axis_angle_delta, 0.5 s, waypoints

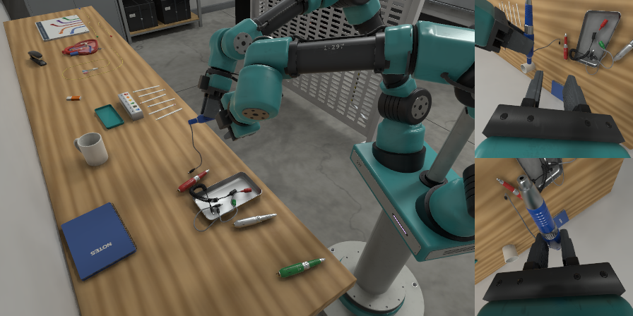R 712 -119 277, 37 45 -81, -20 89 41, 23. L 677 20 328, 22 -60 -77, -22 74 -64, 36. Camera 759 630 783, -12 -73 -67, -98 18 -1

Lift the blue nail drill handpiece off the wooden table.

right position: -6.2 7.1 5.2; rotation: 0.90 0.27 0.34 14.0; gripper: 0.0
left position: 1.3 0.1 3.0; rotation: -0.95 0.25 0.17 6.6
